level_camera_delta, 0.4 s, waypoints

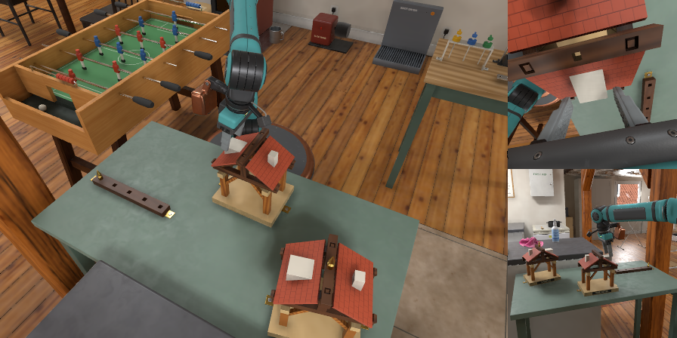R -61 617 721, -19 98 11, -47 1 -88, 60. Camera 825, 0 71 70, 100 0 0

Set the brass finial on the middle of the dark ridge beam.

R448486505503485508478
